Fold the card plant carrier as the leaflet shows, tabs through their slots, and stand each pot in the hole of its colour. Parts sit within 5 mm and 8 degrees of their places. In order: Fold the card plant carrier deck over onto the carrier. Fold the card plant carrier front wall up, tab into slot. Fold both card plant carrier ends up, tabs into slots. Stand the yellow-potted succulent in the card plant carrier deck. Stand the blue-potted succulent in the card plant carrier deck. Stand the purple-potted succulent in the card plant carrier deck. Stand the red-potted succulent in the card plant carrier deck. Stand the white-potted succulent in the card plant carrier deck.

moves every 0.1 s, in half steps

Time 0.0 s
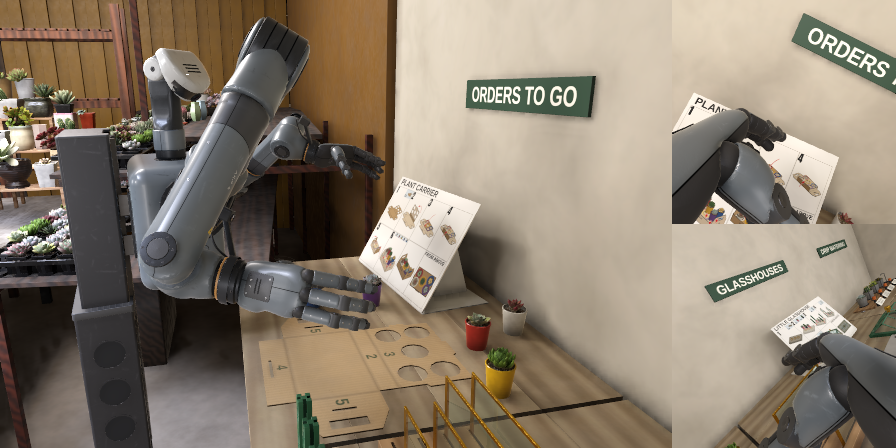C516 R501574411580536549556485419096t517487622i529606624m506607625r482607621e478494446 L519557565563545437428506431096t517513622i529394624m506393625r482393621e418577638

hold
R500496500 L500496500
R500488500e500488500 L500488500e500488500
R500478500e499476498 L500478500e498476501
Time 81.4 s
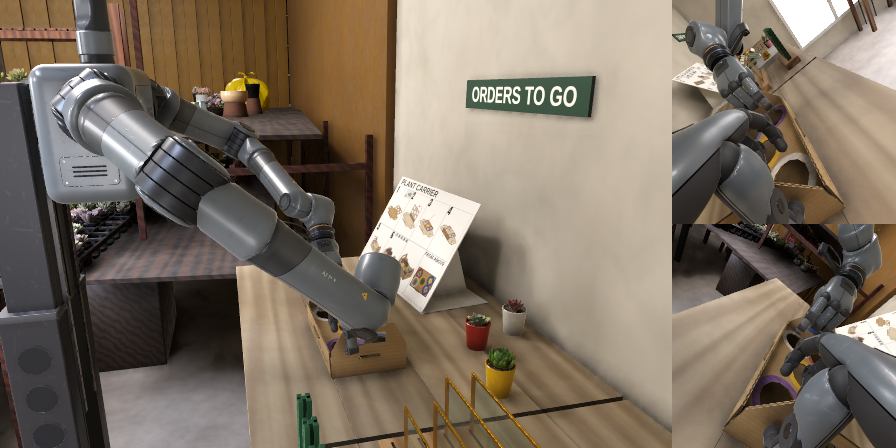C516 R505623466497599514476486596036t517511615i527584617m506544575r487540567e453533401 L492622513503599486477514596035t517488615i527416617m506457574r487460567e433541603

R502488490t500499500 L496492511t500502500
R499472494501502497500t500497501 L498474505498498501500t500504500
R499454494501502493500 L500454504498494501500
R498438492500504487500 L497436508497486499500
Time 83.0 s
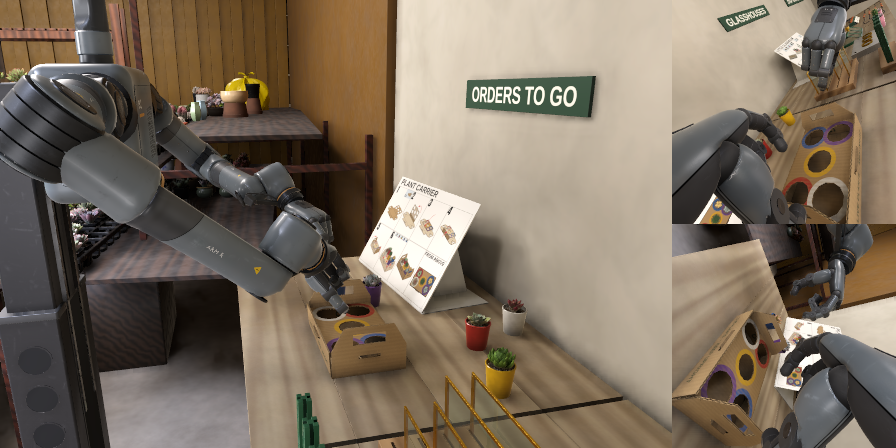C516 R503598460555581518484489598039t517508616i527584617m506544575r487540567e425515382 L487597518518595475428530563039t517491616i527416617m506457574r487460567e404556614

hold
hold
hold
R497498499
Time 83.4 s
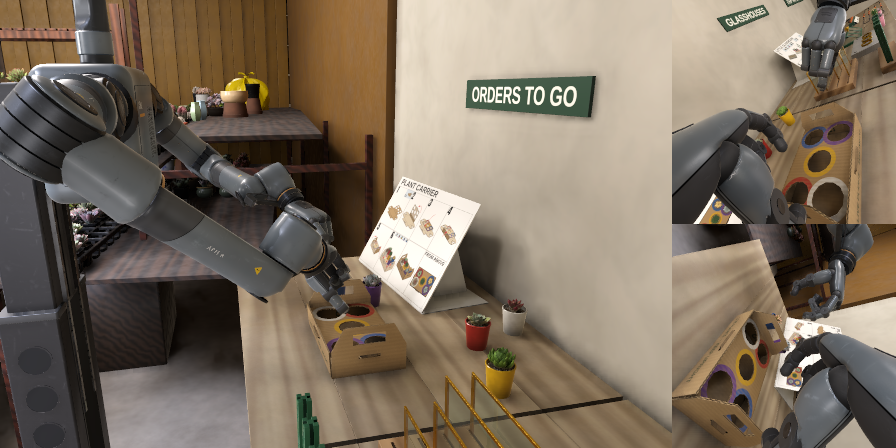C516 R503599460555581518484489598039t517508616i527584617m506544575r487540567e425515382 L488598518518595475428530563039t517491616i527416617m506457574r487460567e404556614

hold
hold
hold
R498500501 B504500500
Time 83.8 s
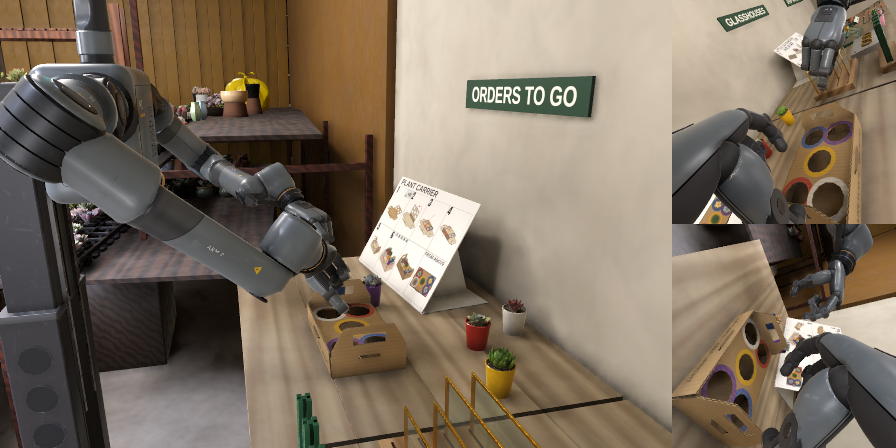C516 R503598460555581518484489598039t517508616i527584617m506544575r487540567e425515382 L488598518518595475428530563039t517491616i527416617m506457574r487460567e404556614

L500498500 B516500500
B533500501
B545500501
B549500502
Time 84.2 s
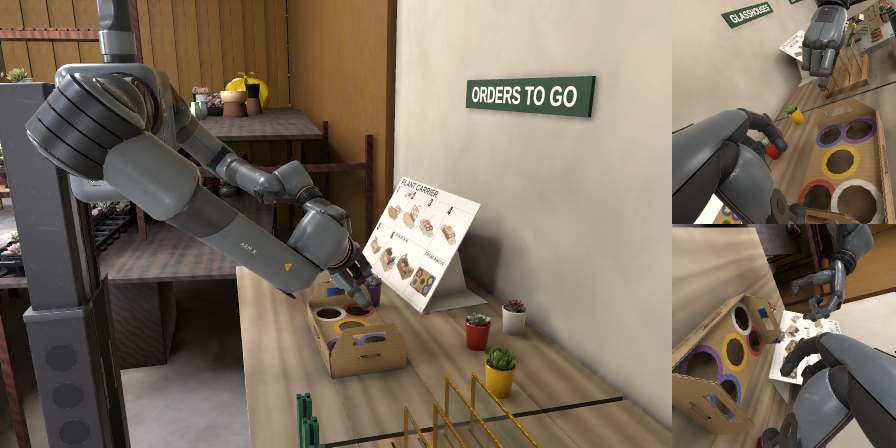C516 R517598463556581518484489598039t517508616i527584617m506544575r487540567e436515384 L502597521518595475428530563039t517491616i527416617m506457574r487460567e417556616

B544500502
B533500502
B516500501
hold
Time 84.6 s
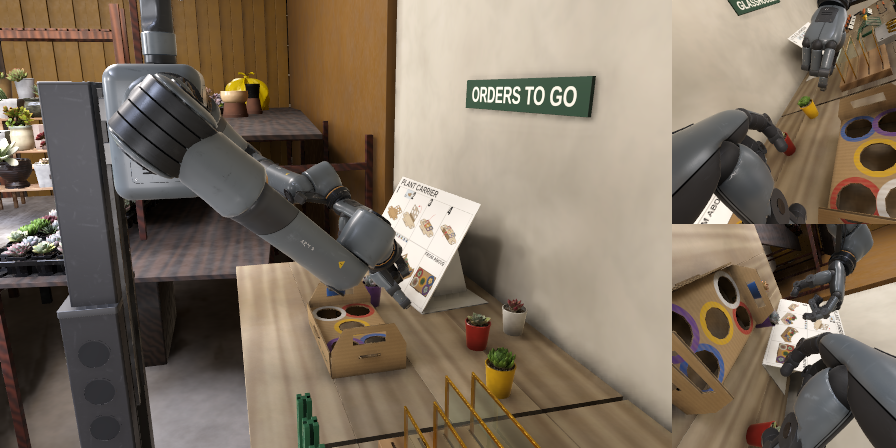C516 R531599466555582518484489598039t517508616i527584617m506544575r487540567e451515387 L515598524517595475428529563039t517491616i527416617m506457574r487460567e431556620

hold
hold
hold
hold
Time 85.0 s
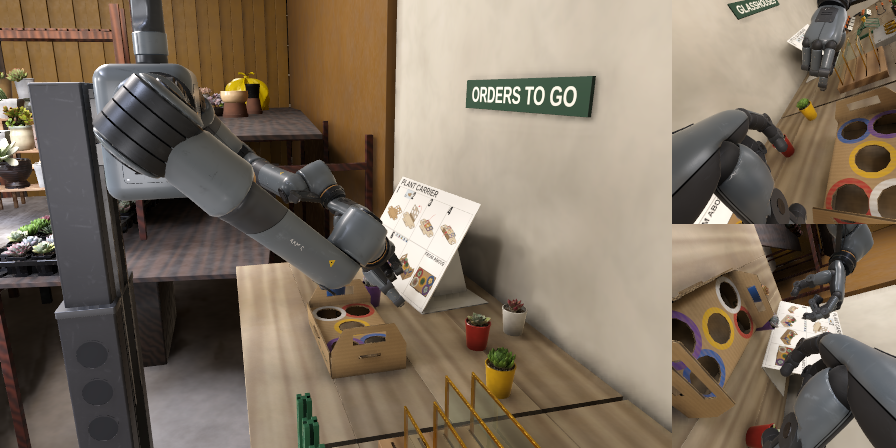C516 R529598466555581518484489598039t517508616i527584617m506544575r487540567e451515387 L513597524518595475428530563039t517491616i527416617m506457574r487460567e430556619

hold
hold
hold
hold
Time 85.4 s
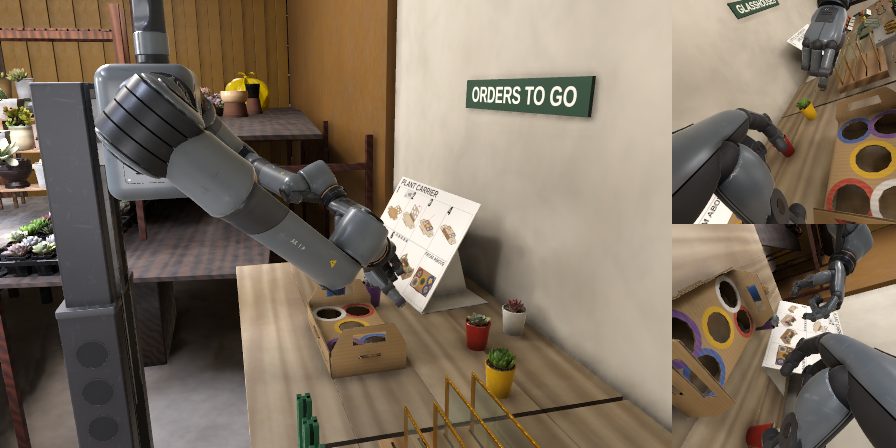C516 R529598466555581518484489598039t517508616i527584617m506544575r487540567e451515387 L513597523518595475428530563039t517491616i527416617m506457574r487460567e430556619

hold
Rt500499501i500502502
Rt500494505i501508506
Rt499486507i501515507
